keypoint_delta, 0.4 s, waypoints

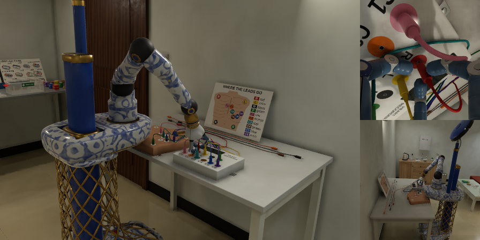R 101 550 1414, 21 91 36, 45 -42 79, 21, tips 0 -19 133, 16 9 132, -15 10 132. Base. Camera 614, 1 28 96, 100 -3 0

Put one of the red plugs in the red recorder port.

R502499504493503490498502498t500499500i499500500m500500500
